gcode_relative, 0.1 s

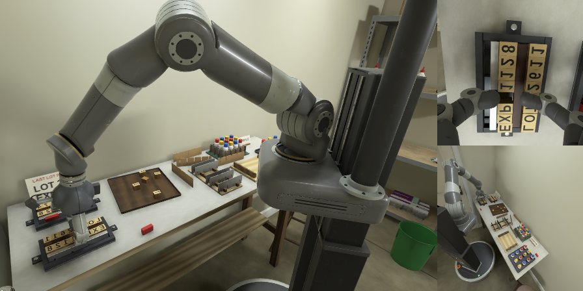R 662 207 41, 12 4 -99, 78 -63 6, 27, tips 0 -26 158, 30 125 157, 0 24 160, -30 125 157. Base. Camera 186 667 571, 15 -91 -39, -98 -18 6

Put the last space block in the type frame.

G91 G1 X-2.5 Y-19.5 Z5.3 A0.1 B0.4 C2.2 S27.1
